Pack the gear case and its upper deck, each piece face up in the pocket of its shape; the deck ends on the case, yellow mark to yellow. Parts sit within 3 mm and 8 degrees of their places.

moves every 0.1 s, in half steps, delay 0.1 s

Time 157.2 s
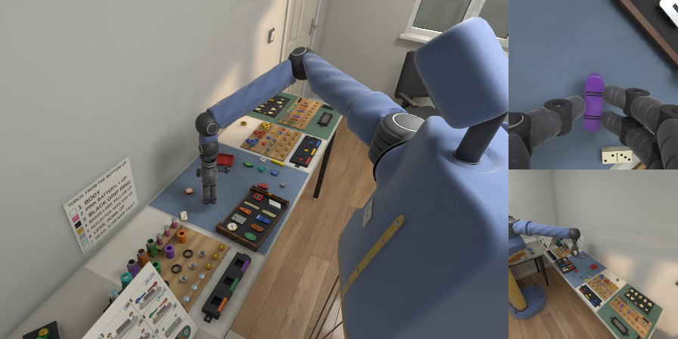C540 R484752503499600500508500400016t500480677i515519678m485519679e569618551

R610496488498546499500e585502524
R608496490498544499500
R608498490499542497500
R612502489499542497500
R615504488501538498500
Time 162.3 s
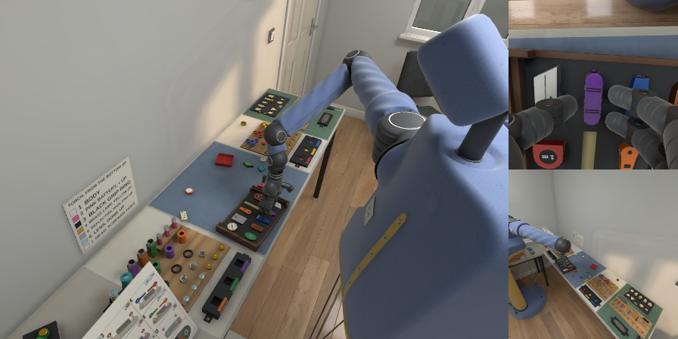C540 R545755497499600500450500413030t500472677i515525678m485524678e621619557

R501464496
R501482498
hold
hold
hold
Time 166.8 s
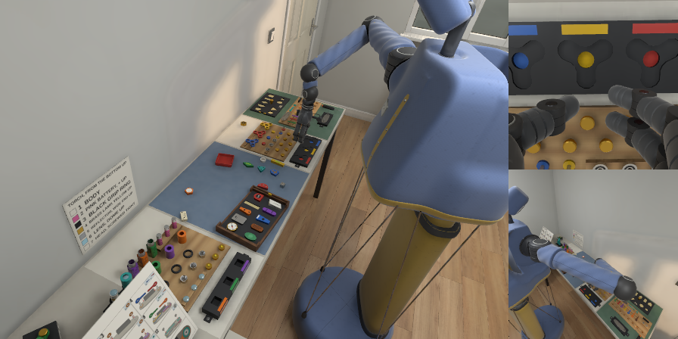C540 R592749623500600500451500413028t500474676i515525678m485524678e668618683

B496481500
B497485500
B497488500
B498491500
B499494501
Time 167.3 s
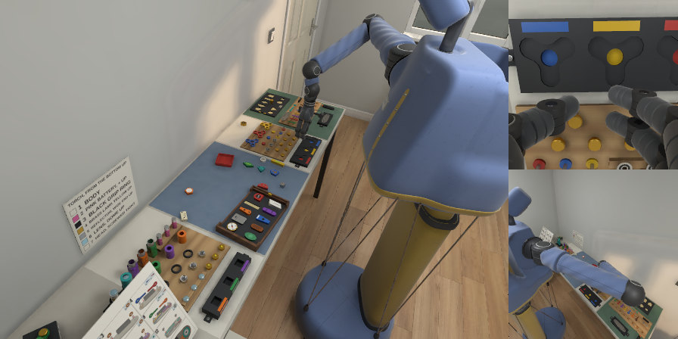C540 R595749632500600500451500413028t500474676i515525678m485524678e672618693

hold
hold
hold
R493494485500494500500
R483494471500484500500t500503500i500497500m500497500
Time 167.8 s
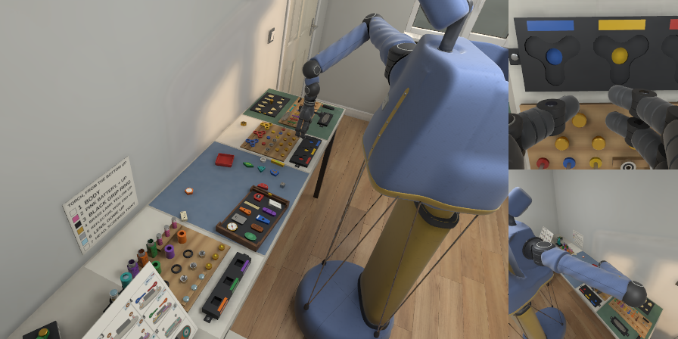C540 R595749633500600500451500413028t500474676i515525678m485524678e672618694

R475492462500462500500i500498499m500498499
R471492458500442500500i500498500m500498500
R471492456500426500500t500502500i500498500m500498500
R473494456502418501500t500500501i500499500m500500501
R476496460502416501500
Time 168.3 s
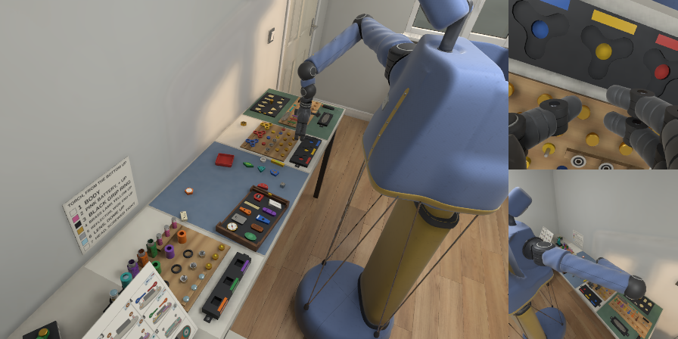C540 R588747624500600500490500400023t500477676i515522678m485522678e658620694

R477496464500414500500t500499500e454498498
R478496467500414500500
R478498467500414500500
R480500465500412500500
R480500465500412500500
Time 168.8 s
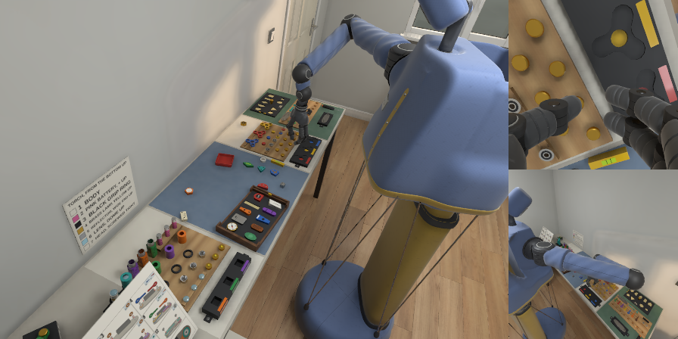C540 R582747614500600500565500424023t500476677i515522678m485522679e643621693

R479502465500414500500
R478502467500414500500e455502490
R480504467500414500500e457500491
R479504465499414502500e458504487
R479506463499414502500e458506487
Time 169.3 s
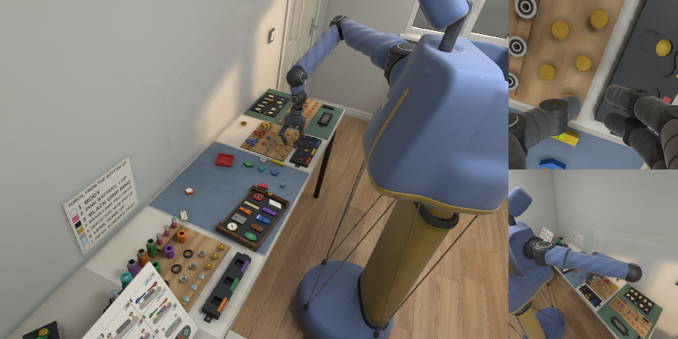C540 R575749606501600499600499495023t500476677i515522678m485522679e629623690

R477506462500414500500
R474510459502416501500
R473512456500418500500
R470516453500426500500i500500501
R468516453499440502500e440508472
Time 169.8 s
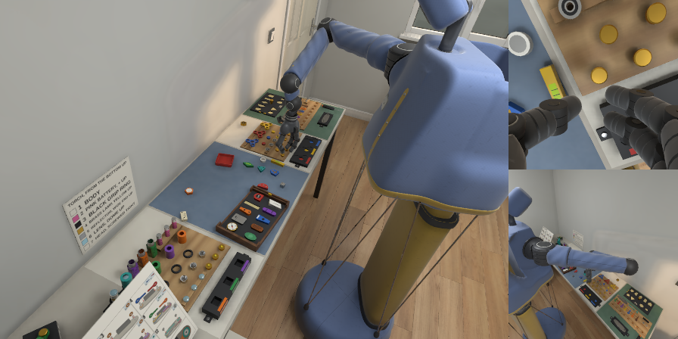C540 R568752596501600500573499568023t500476677i515522678m485522679e612626685

R471516456499466502500e446508472
R477512464500488500500
R491506478500498500500
R499500491
hold
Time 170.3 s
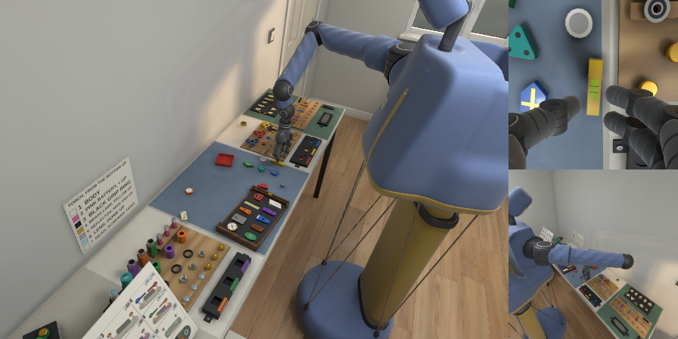C540 R561756586501600500551499586023t500476677i515522678m485522679e598628678

hold
hold
hold
R499496497
hold
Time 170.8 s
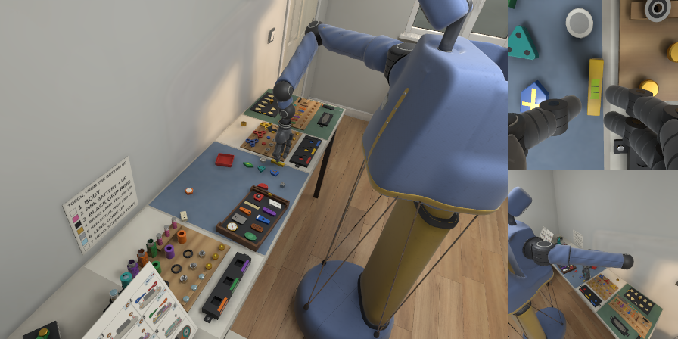C540 R561756586501600500551500586023t500476677i515522678m485522679e598628678

hold
hold
R503514499
R503528499
R503532499
R503526497
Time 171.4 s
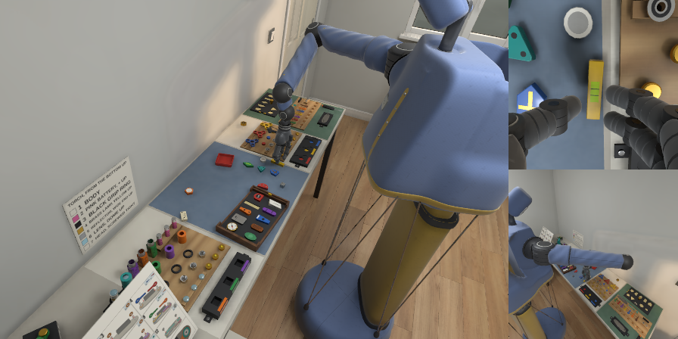C540 R561760587501600500551500586023t500476677i515522678m485522679e598631677

R503518497
R503512499
hold
hold
R501498496t500504500i500495500m500495500
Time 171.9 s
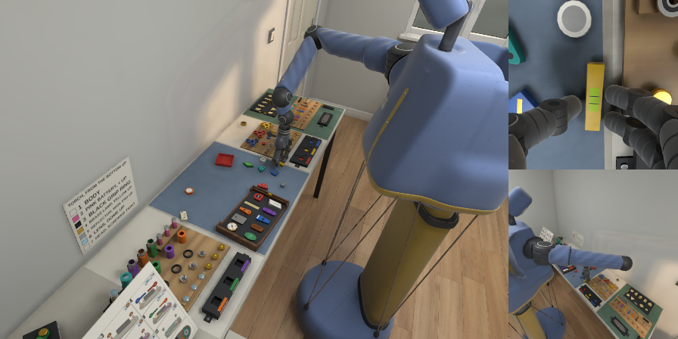C540 R562764587501600500551500586023t500476677i515521678m485522679e598633677

Rt500505500i500494500m500494500
Rt500505500m500494500
Rt500505500i500494499m500494499
Rt500501499i500498499m500498499
Rt500504498i500496498m500496498
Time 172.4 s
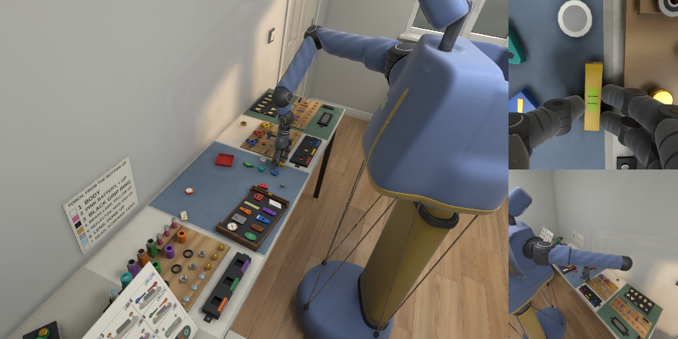C540 R562765587501600500551500586014t500480677i515516679m485517679e598633677

Rt500505498i500496498m500496498
hold
hold
R501476496
R498456487
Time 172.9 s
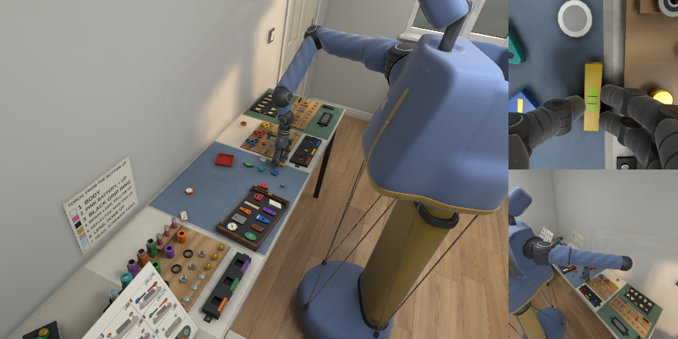C540 R561765587501600500551500586013t500480677i515516678m485517678e598633677

R481456451e455484478
R468468412e411498447
R456474386e385502423
R453478377e383504412
R453478377e389504405
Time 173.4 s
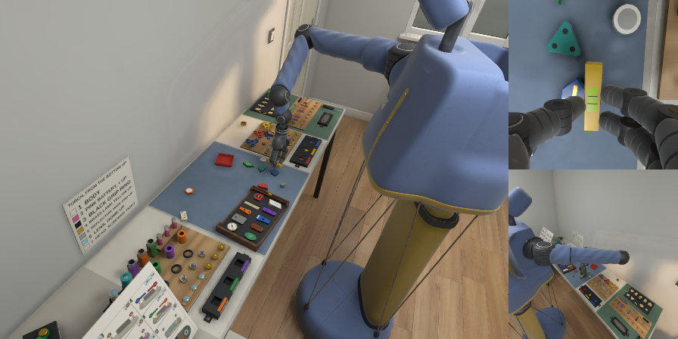C540 R553755568501600500551500586013t500481677i515516678m485517678e574631662

R454478378e400506405
R454482378499502502500e407504399
R455490376e412504394
R453496375
R453500377e429508390
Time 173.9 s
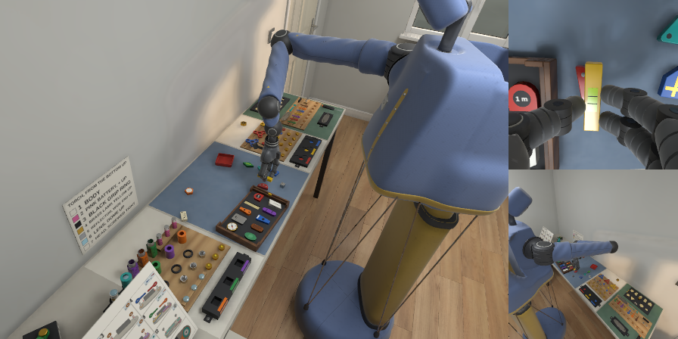C540 R541752538500600500552500585013t500481677i515516678m485517678e551632639

R458506385e430474386
R462512397e435446385
R471510422e455458412
R480506448
R492502476
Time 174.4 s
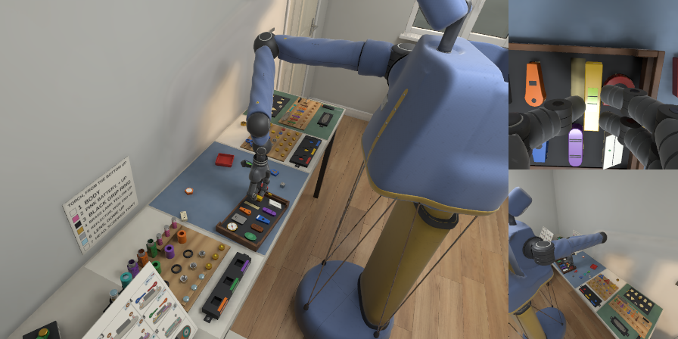C540 R530754510501600501552499586013t500480677i515516678m485517678e532625608

hold
R501498498500502500500
hold
R501498496500500500500
hold
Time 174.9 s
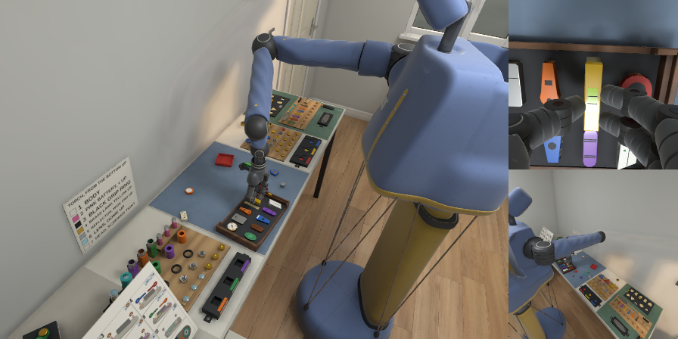C540 R528755507501600500552500585013t500481677i515516678m485517678e531625604

hold
R502508501
R500518500
R500520500
R500516500
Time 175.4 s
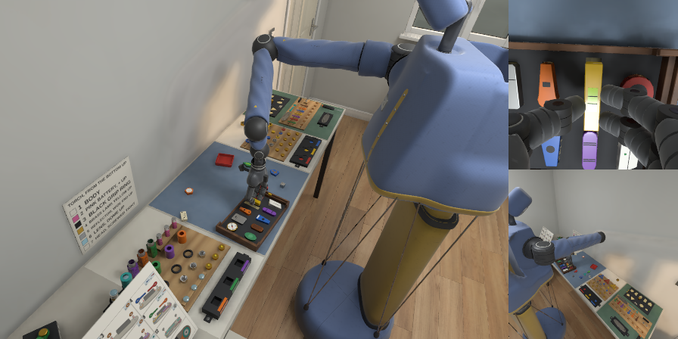C540 R528758507501600500552500585013t500481677i515516678m485517678e532628605

R503512499
R503508499
R503508499
R501510498i500497499m500498499
Rt500501500i500499500m500499500
